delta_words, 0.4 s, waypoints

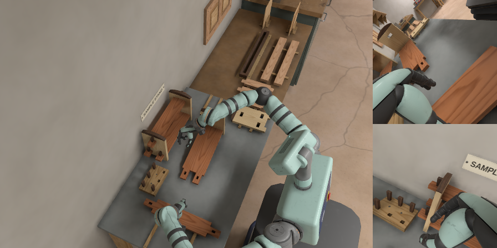R -48 1355 906, -18 88 -44, -91 2 42, 14, tips 13 21 104, 12 58 106, 5 36 62. L -64 1478 604, 0 100 0, -42 0 -91, 81, tips 13 10 103, 18 -85 105, 3 -90 105. Base. Camera 2363, -2 80 60, 100 3 0

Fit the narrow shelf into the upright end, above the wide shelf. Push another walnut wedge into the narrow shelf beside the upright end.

R left 89 down 64 near 100 tipnear 3 tipleft 1t500499500i500500500m500501499 L left 1 tipaway 0t500500500i500497498m500500500 B500500500
